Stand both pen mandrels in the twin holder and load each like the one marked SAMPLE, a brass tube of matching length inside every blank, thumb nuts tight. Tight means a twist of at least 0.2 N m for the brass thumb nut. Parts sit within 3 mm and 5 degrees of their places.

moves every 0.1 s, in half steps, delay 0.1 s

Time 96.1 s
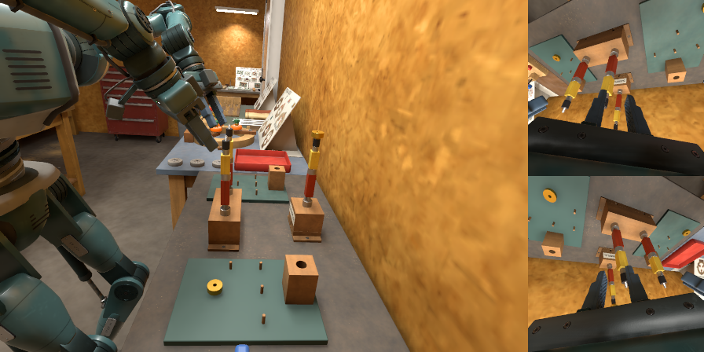C524 R475541370545584530445500583031e432477284 L472542420545586476547500588030e423477502

R512564435485512521500 L494560589512488523500e472526536
R510564435485512521500 L494558587509488521500e472524532
R510560435487512521500 L494556587509488521500
R510562435488512523504 L494556587509488521504
R512562435488512523500 L496558586509490521500
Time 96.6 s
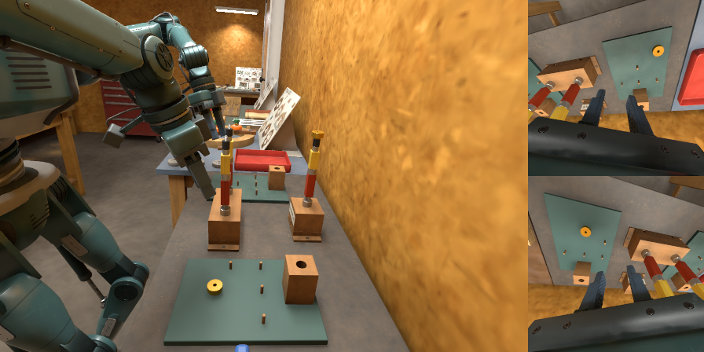C524 R478558353529594515454500589040e432483280 L470558443529595488537501593039e416484511

R512562437489512521500 L496560584509490521500
R512566445491512521500 L497562578509488521500
R513572457491512521500 L499568570507488522500e500532506
R516578473490512523500e534540526 L507580550507488522500e524536492
R517578489491510521500e538550532 L514588527507490522503
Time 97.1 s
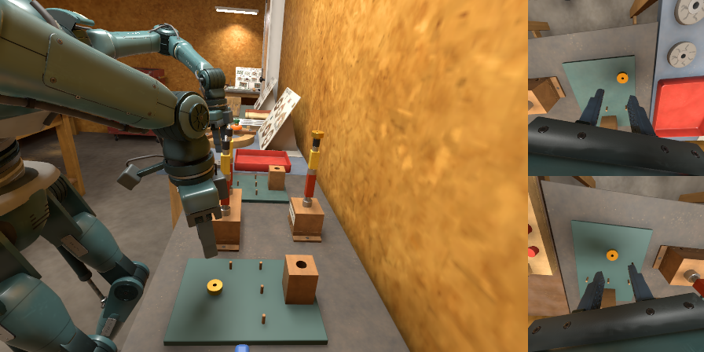C524 R482577340510599504465500594040e436491283 L470576463510599497527501596039e415493513

R514568497493508517500e534538534 L515578509505492518500
R510550501495508512500 L512560499503492512500
R506524504 L506530498502496506500
L502510500
hold
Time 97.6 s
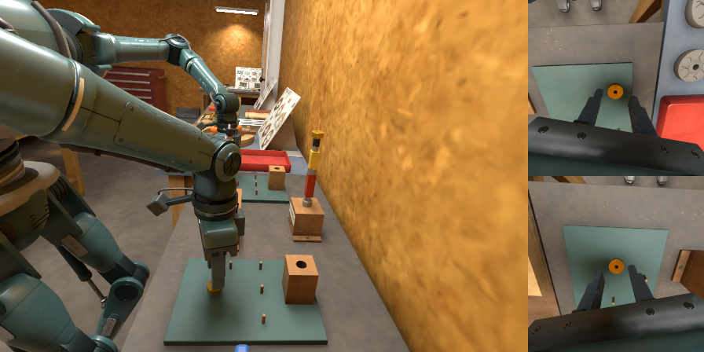C524 R484588340501600500470500595040e442498289 L473589464499600500523500597042e424498508

hold
hold
hold
R498524500502500502500 L500522498
R496546500502500504500 L500542496498498500500
R496544500 L498540498
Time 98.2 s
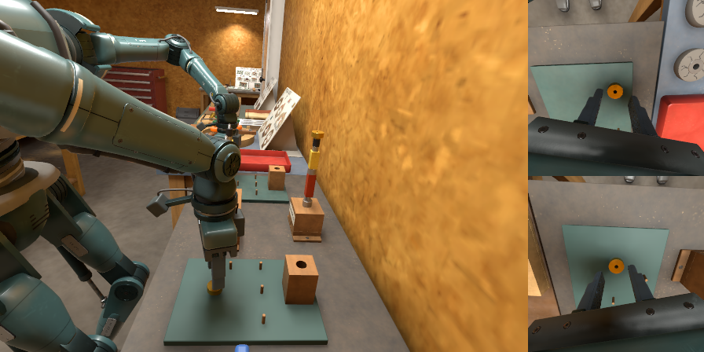C524 R484591339500600501470499595040e443500289 L472592463499600500522500597042e424500507

R500526502 L500522500
R500510500 L500510500
hold
hold
R500500500502500500482 L498500500500500500479
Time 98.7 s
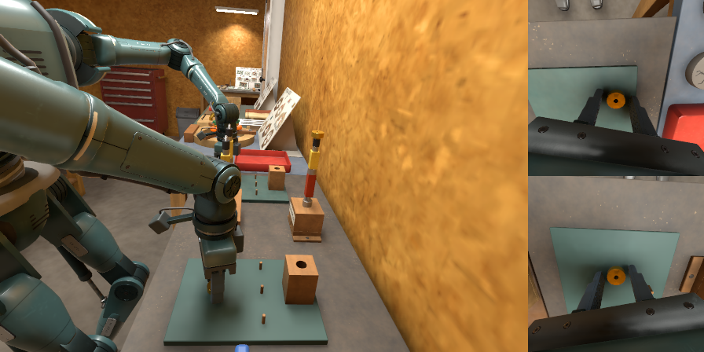C524 R484596340499600501469499595040e443502290 L473597463499600499522501598042e425502506

hold
L500500500
hold
hold
hold
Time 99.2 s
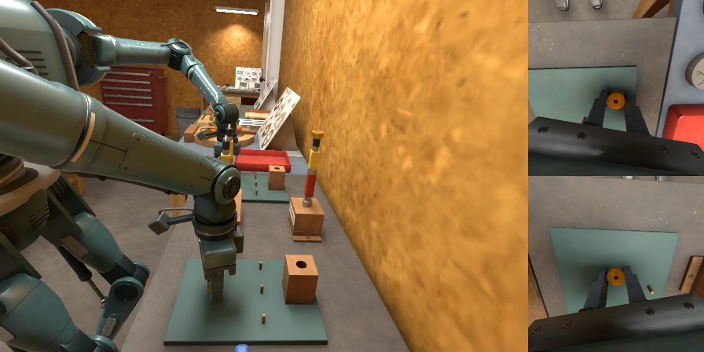C524 R484596340499600501469498595027e443502290 L472597463499600499522501598027e425502506

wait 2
R500466500 L500472500
R500432500 L500442500
R500408504 L500420498e483458511
R499402508e490448495 L500414496
R500400526498500500500e494448502 L501410492
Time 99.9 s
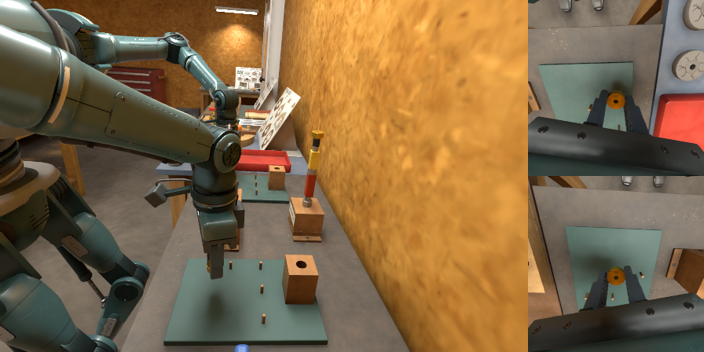C524 R484579341500600502470498595027e440494287 L472582463500600499522501598027e422494509

R499406542e505456518 L501410488
R498414554e512460529 L499410486
R498416560 L501410484
R498416564 L501410484
R500416562 L501412484
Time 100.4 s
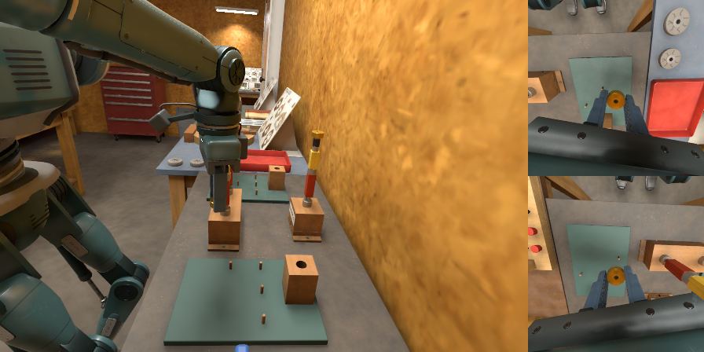C524 R483554355500600501470499595027e443482294 L473557459500600499522501598027e419485509

R500418562 L501412484
R498418564e509458547 L501412482
R499424568e510460553 L500416476
R499434572e510466555 L502424468
R499462568 L503452458
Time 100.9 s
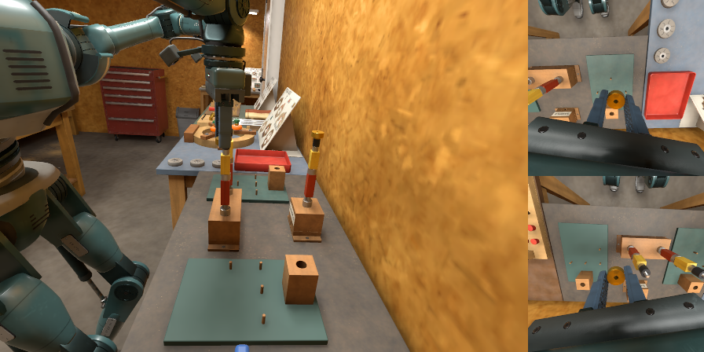C524 R483534373500600501470499595027e446472308 L473534453499600499522501598027e419476505

R498486560 L505482456
R499498538 L504498470
hold
hold
hold
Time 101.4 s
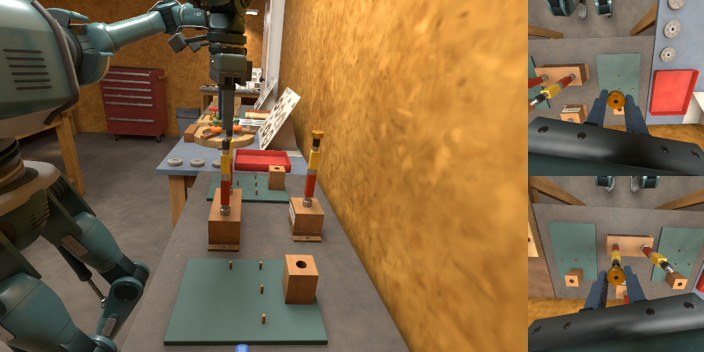C524 R483532381500600501470499595027e448471315 L474532447499600499522501598027e422474502

R502510500
R504518502500500498500
R502516502
R500510500
R500510498
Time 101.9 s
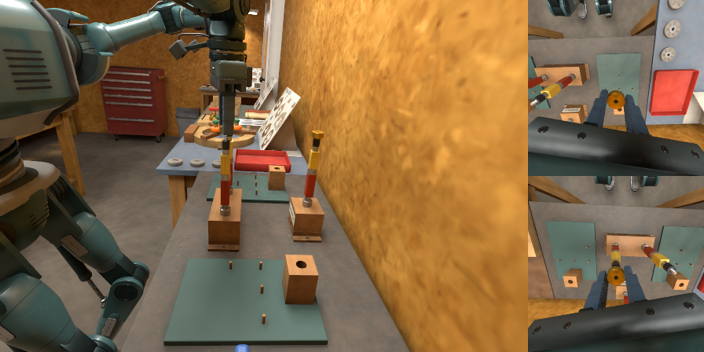C524 R483535382501600501470499595027e448473315 L474532447499600499522501598027e422474502

R500512500
hold
R500502500
hold
hold
R500500500 L500500500500456500500e496490498
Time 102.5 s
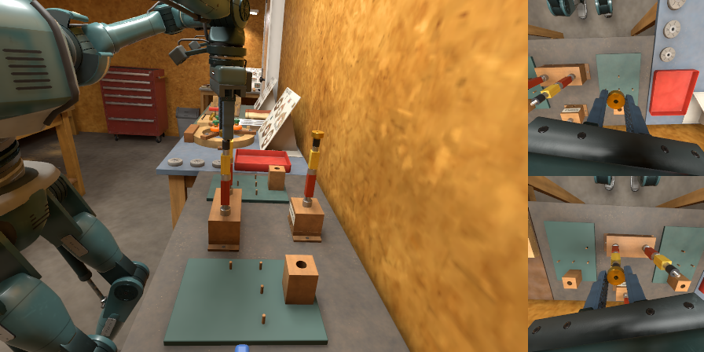C524 R483536382500600501470499595027e449473315 L474532447499600499522501598027e422474502

R500502500500508500500 L500500500500410500500
R500502500500544500500 L500500500500392500500e494482494
R500504500500584500500e492482505 L500500500500390500500
R500504500500604500500 L500500500500388500500
R500504500500608502500 L500498500498390500500
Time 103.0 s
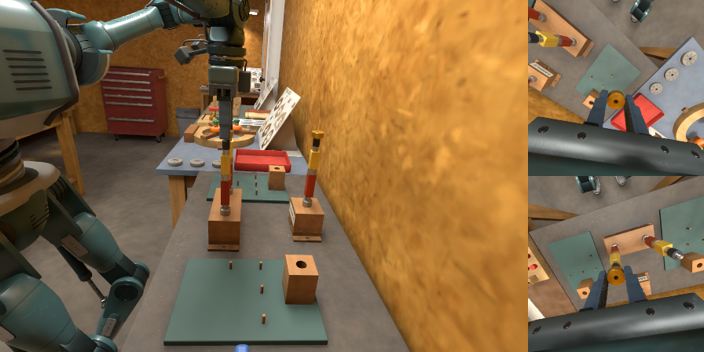C524 R483536382501600501521499598027e448471316 L474532447500600500434500575027e421470500

R500504500500608502500e493478509 L500500500498390500500e493480492
R500504500500608502500 L500500500500390500500
R500504498500608502500 L500498500500390500500
R500504498502606502500e489476511 L502500500498392500500e495480490
R500504500500608502500 L502500500498390500500e498492496
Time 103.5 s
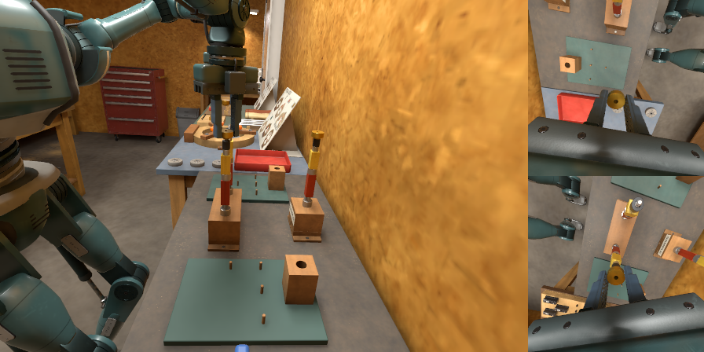C524 R483536382501600502594499535027e445465318 L474532447500600499401500483027e419465498

R500504500500608502500 L500498500500390500500
R500504500500608502500 L500500500500388502500
R498504498500608502500 L500500500500390502500e500500500
R498504498500608502500 L500500500500390500500
R500504500500608502500e495490510 L500500500500390500500e500506504
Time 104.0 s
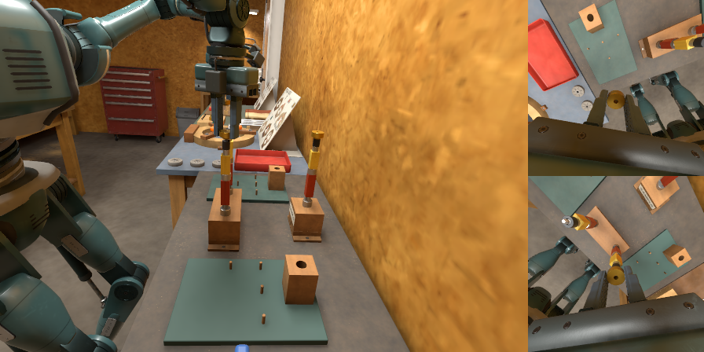C524 R483536381501600502580500440027e442458322 L474532447500600500463499407027e419464498

R498504500500608502500e502504502 L500498498500390500500
R500504500500608502500e502504500 L502500500498390500500e500502500
R500504500500608502500e502502500 L502500500498388500500
R498504500500606502500e504502500 L500500502500390502500e500498500
R498504500502608502500 L500500500500390502500e502504502
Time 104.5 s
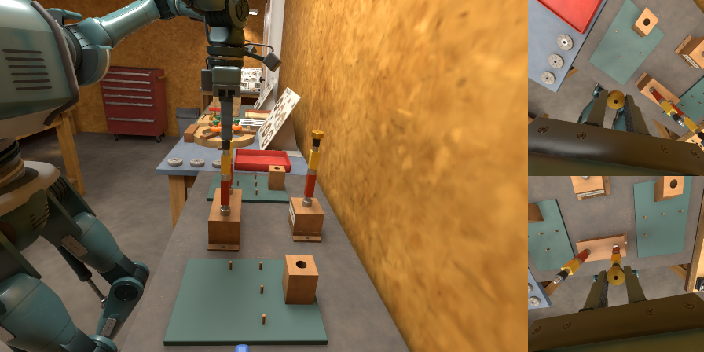C524 R483536382502600501492501400027e442458323 L474532447500600499561500421027e419464498

R498504500502608504500e502504498 L500502500500390500500
R500504500502608504500e504508498 L500500500500388500500e500504502
R500504500502608502500e504504498 L500498498500390500500
R500504500500606502500e502502498 L500500500498392502500
R500504500500608502500e500500502 L500498500498398500500
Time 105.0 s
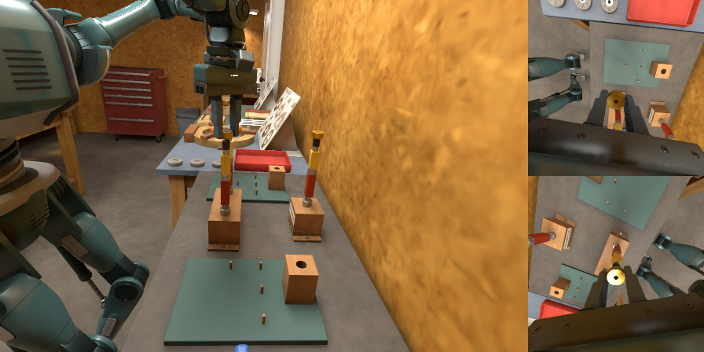C524 R483537382501600501412501453027e442458323 L474532447500600499599501511027e419463497

R500504500500608502500 L502500500500434500500
R500504500500602502500
R500504500500564500500
L500500502500500500500
L500500500
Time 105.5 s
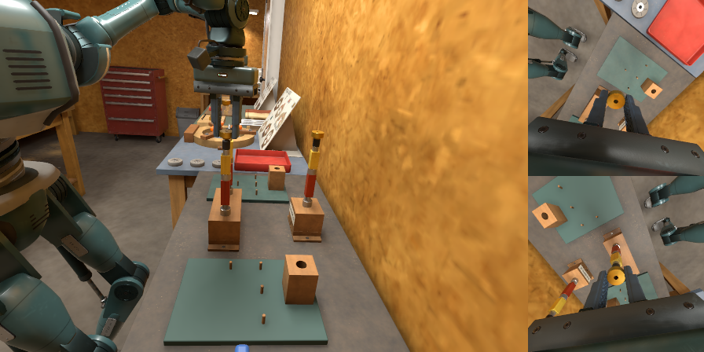C524 R483537382501600501402501519027e440455326 L474532447500600499592500539027e418461496

hold
R500500500500500500500
hold
hold
hold
R500502500500454500510
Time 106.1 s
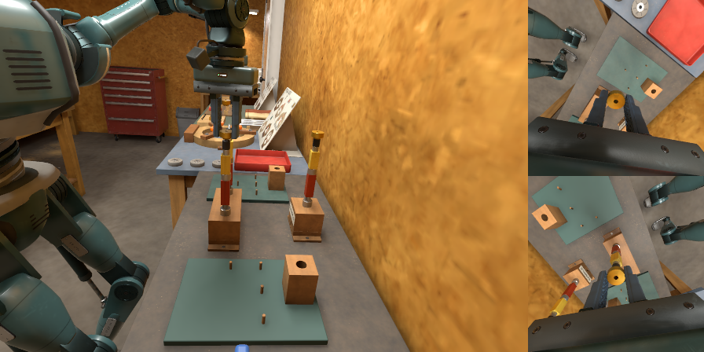C524 R483537382501600501402501520027e440455326 L474532447500600499592500539027e418461496

R500504500500408500509
R500504500500392500500
R500502500500392498500
R500500500500392498500
R500500500500392498500
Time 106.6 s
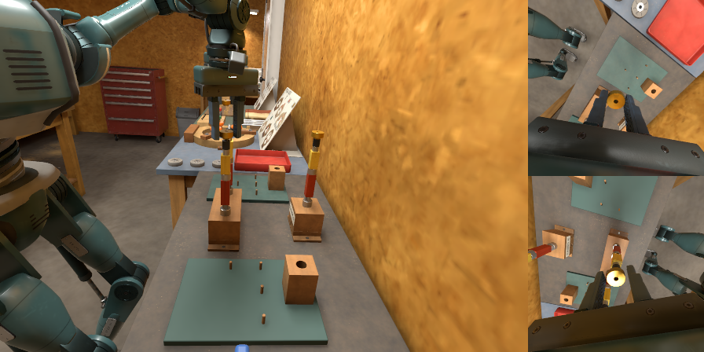C524 R483537382501600501426501433036e444462320 L474532447500600499592500539027e418461496

R500500500500392498500
R498500500500390498500e509520489
R498500500500392500500
R500500502500392500500
R502500500500392498500
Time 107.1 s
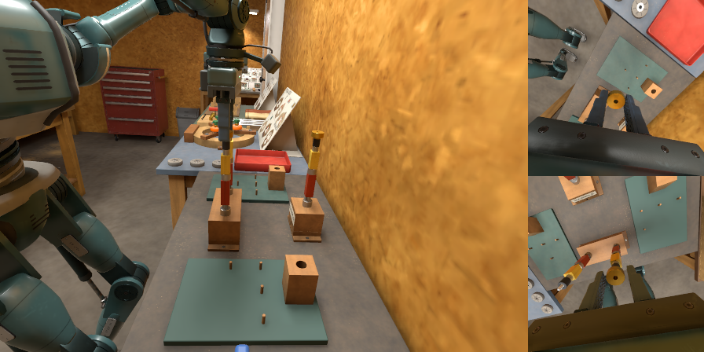C524 R483537382500600501517501401036e447468317 L474532447500600499592500539027e418461496

R500500500500392498500
R500500500500392498500e506516494
R500500500500390498500
R500500500500392498500
R500502500500392500500
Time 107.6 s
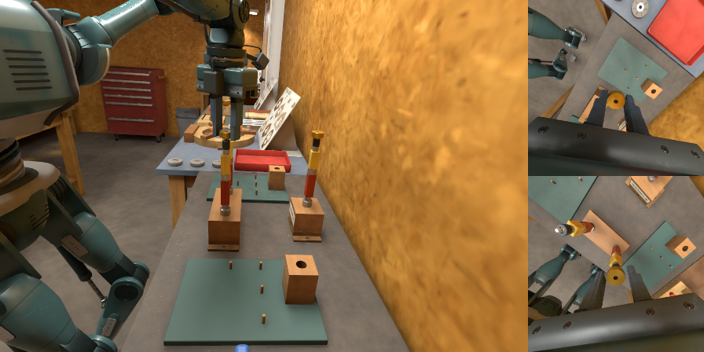C524 R483537382501600502592500462036e449474315 L474532447500600499592500539027e418461496

R500500500500392500500e506516496
R500500500500392498500
R500500500500390498500
R500500500500390498500
R500500500500392498500e504512500
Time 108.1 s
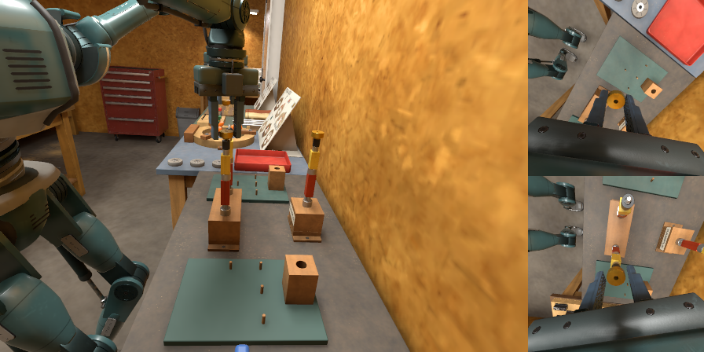C524 R483537381501600502581498558036e450479313 L474532447500600499592500539027e419461496

R498500500500392498500
R498500500500392498500
R500500500500392498500
R502500500498392500500
R500500500498392498500e502506502
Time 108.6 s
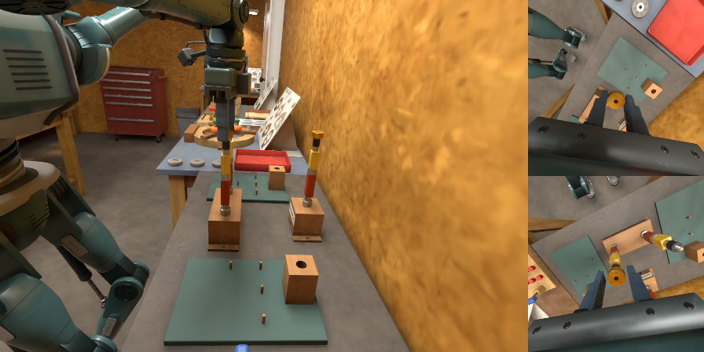C524 R483537381501600502495499600036e452483313 L474532447500600499592500539027e418461496

R500500500500390498500
R500500500500406498486
R500500500500484500500
R500500500500566502500
R500500500500604502500
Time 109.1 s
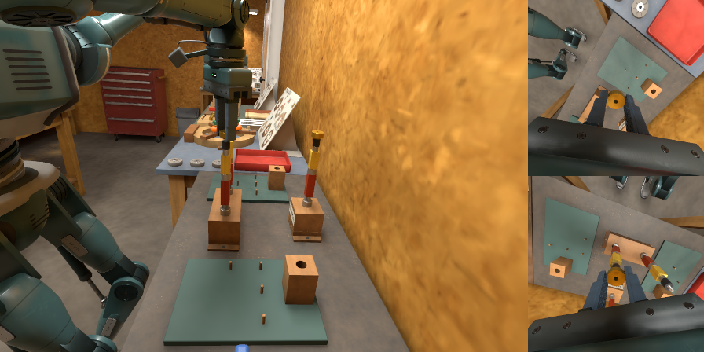C524 R483537381501600502460499592027e452484313 L474532447500600499592500539027e418461496

R500500500500612502500e496482502
R500500500500614502500
R500500500500614502500
R500500500500612502500
R500500500500612502500e494482502
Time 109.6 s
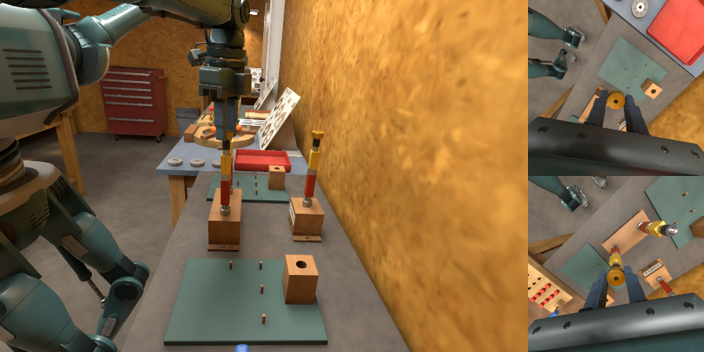C524 R483537382501600501559499581027e451480314 L474532447500600499592500539027e419461496

R500500500500612502500
R500500500500612502500
R500500500500612502500
R498500500500612502500e492478503
R498500500500612502500
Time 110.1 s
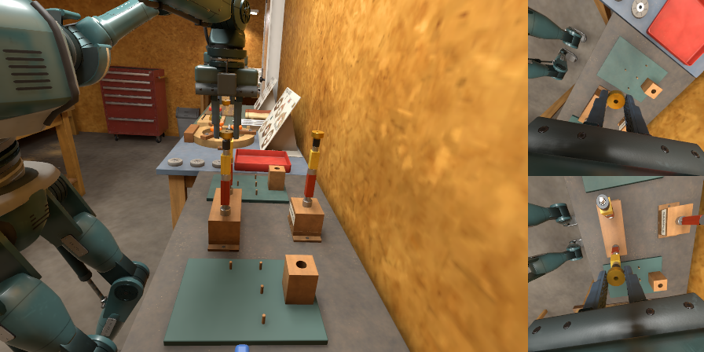C524 R483537382501600502599499490027e449475314 L474532447500600499592500539027e418461496

R498500500500612502500
R500502500500614502500
R500502500500614502500e492478507
R500502500500612502500
R500502500500610502500
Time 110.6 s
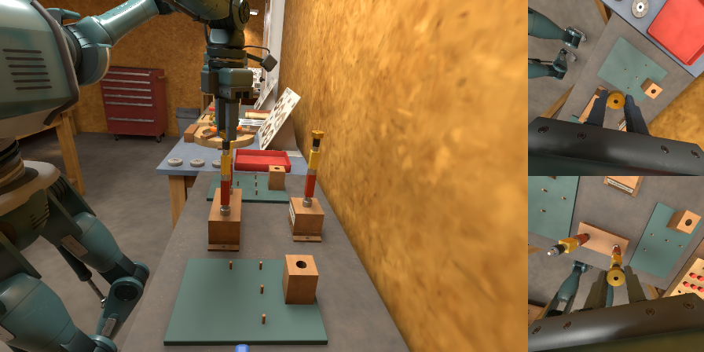C524 R483537382501600501541501409027e448470316 L474532447500600499592500539027e419461496

R500502500500612502500
R500502500502614502500e489474511
R500502500502612502500
R500502500500610502500
R500502500500612502500
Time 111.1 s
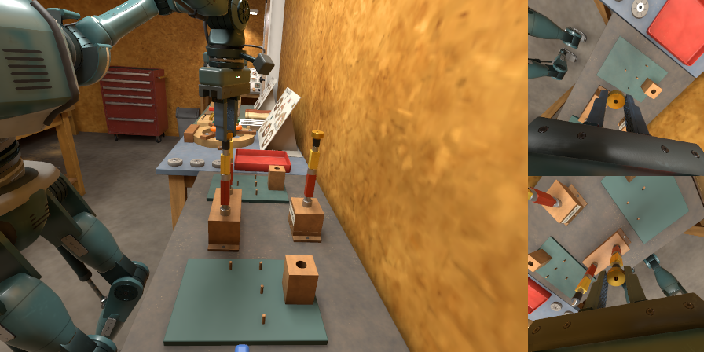C524 R483537382501600502442502419027e445464319 L474532447500600499592500539027e419461496

R500502498500612502500
R500502498500612502500
R500502500500612502500e484470523
R500502500500612502500
R500502500500604502500
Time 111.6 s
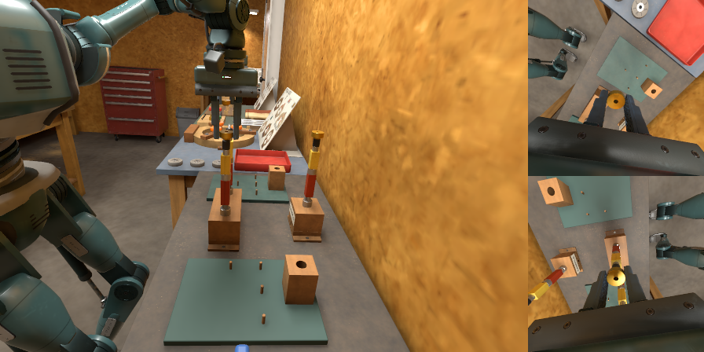C524 R483537382501600502400501509027e441456324 L474532447500600499592500539027e419461496

R500502500500566502500
R500502500500524502500
hold
hold
R500502500500454500510
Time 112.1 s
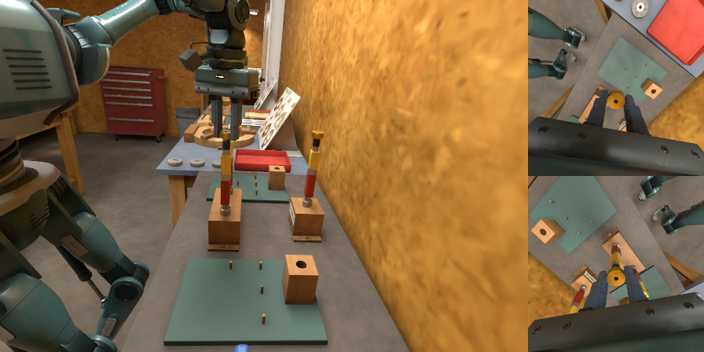C524 R483537382501600502407500538027e440454326 L474532447500600499592500539027e419461496

R498502500500406500508
R500500500500388498500
R500500500500388498500
R500500500500388498500
R500500500500388498500
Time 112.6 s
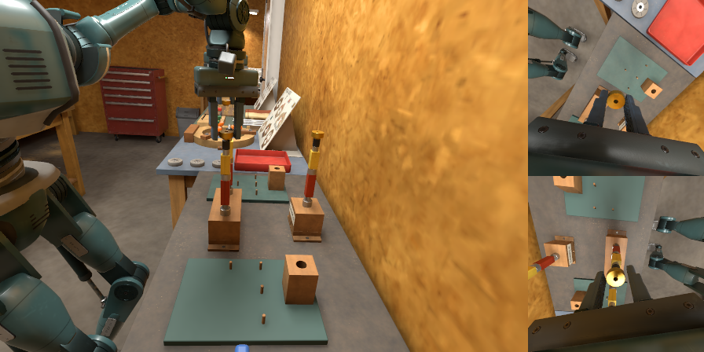C524 R483538382501600502416501446035e444462321 L474532447500600499592500539027e418461496

R500498500500388498500
R500500500500388498500e509522489
R500500500500388498500
R500500500500390498500
R500500500500390500500
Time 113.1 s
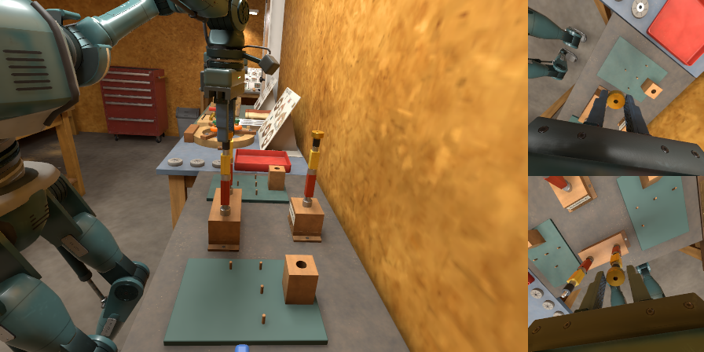C524 R483537382501600502504502400035e447468317 L474532447500600499592500539027e418461496

R500500500500388498500
R500500500500388498500e508518493
R500500500500388498500
R500500500500388498500
R500502500500390498500
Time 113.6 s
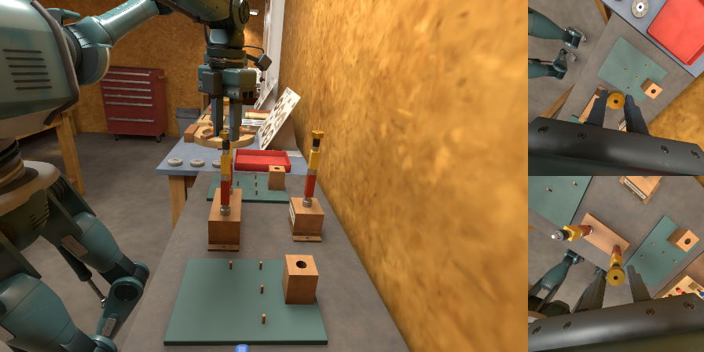C524 R483537382501600502588500453035e449474315 L474532447500600499592500539027e418461496

R500500500500388498500e504512498
R500500500500388498500
R500498500500388498500
R500500500498388500500
R500500500500388500500
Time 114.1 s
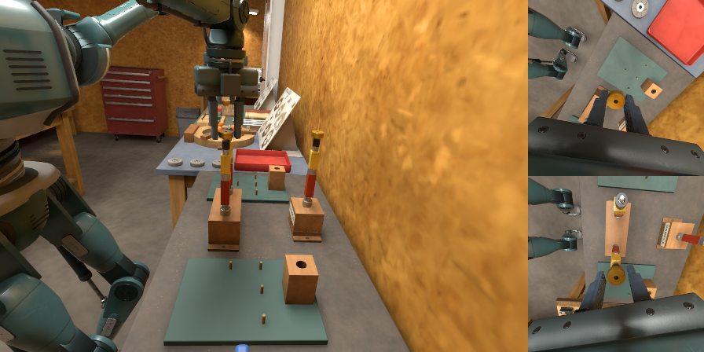C524 R483537381501600501585499552035e450479314 L474532447500600499592500539027e418461496

R500500502500388498500
R500500500500388498500e502510496
R500502500500388498500
R500500500500388498500
R500500500500388498500
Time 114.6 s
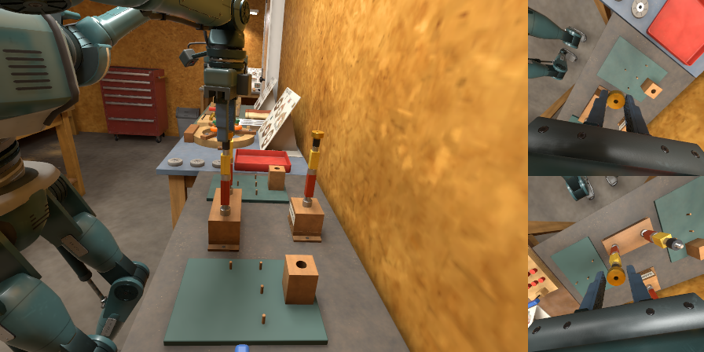C524 R483537382501600502497498600035e451483313 L474532447500600499592500539027e418461496

R500500500500390498500e502510498
R500500500500404498486
R500500500500480500500
R500502500500564502500
R500500500498604502500
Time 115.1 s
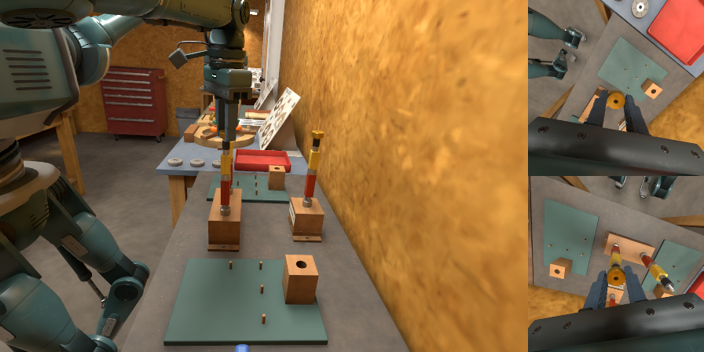C524 R483537382501600502462498592027e452485313 L474532447500600499592500539027e418461496

R500500500500612502500e496482502
R500500500500614502500
R500500500500612502500
R500500500500612502500
R500500500500612502500e494482502
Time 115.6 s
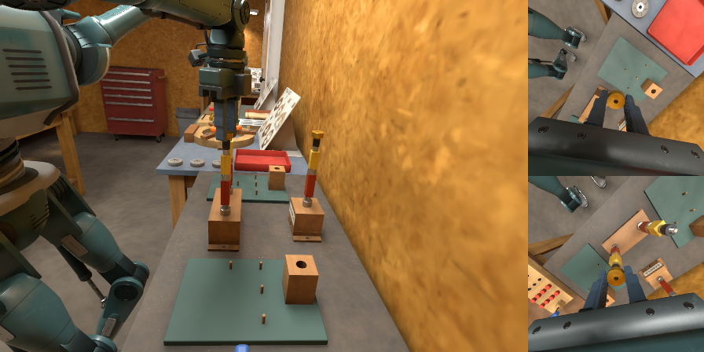C524 R483537382501600501560499580027e451481313 L474532447500600499592500539027e419461496

R500500500500612502500
R500502500500612502500
R500502500500612502500
R500502500500614502500e494480504
R498502500500614502500
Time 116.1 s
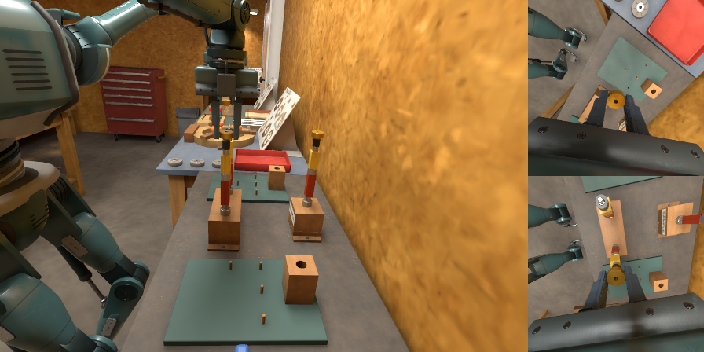C524 R483538382501600502599500488027e450476314 L474532447500600499592500539027e418461496

R498502498500612502500
R500502498500612502500
R500502500500612502500e493478509
R500502500500612502500
R500502500500612502500
